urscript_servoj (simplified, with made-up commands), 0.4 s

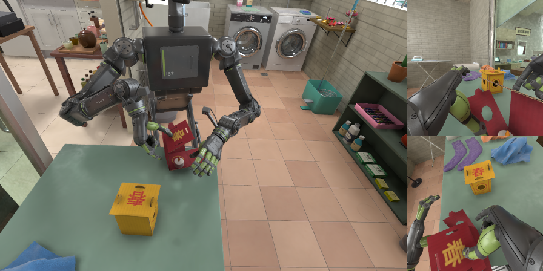R joints 42 44 -35 129 51 -91 116, 454 -125 109, 13 73 -67, 72 -53 -44, 52, tips 15 1 124, 15 92 125, 6 43 74, -10 40 66, -21 39 60. L joints 32 22 -43 103 37 -28 41, 533 -51 80, 22 -78 -58, -83 16 -53, 96, tips 15 37 106, 21 -129 107, 4 -130 108, -13 -130 104, -30 -124 85. Torso joints 333. Base. Camera 1010 -164 619, -73 24 -64, 26 96 6
right: servoj([0.7327, 0.7709, -0.6055, 2.2446, 0.8929, -1.5896, 2.0248])
right: rq_move(118)
right: set_thumb([0.015, 0.001, 0.124])
right: set_index([0.015, 0.092, 0.125])
right: set_middle([0.006, 0.043, 0.074])
right: set_ring([-0.010, 0.040, 0.066])
right: set_little([-0.021, 0.039, 0.060])
left: servoj([0.5590, 0.3871, -0.7468, 1.7929, 0.6451, -0.4952, 0.7093])
left: rq_move(0)
left: set_thumb([0.015, 0.037, 0.106])
left: set_index([0.021, -0.129, 0.107])
left: set_middle([0.004, -0.130, 0.108])
left: set_ring([-0.013, -0.130, 0.104])
left: set_little([-0.030, -0.124, 0.085])
set_torso([0.333])
set_base([0.000, 0.000, 0.0000])

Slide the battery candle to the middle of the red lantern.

right: rq_move(119)
right: set_little([-0.021, 0.039, 0.059])
left: servoj([0.4742, 0.2035, -0.6169, 1.7973, 0.3193, -0.7555, 0.9516])
left: set_ring([-0.013, -0.130, 0.105])
left: set_little([-0.030, -0.125, 0.084])
set_base([0.000, 0.000, 0.0001])
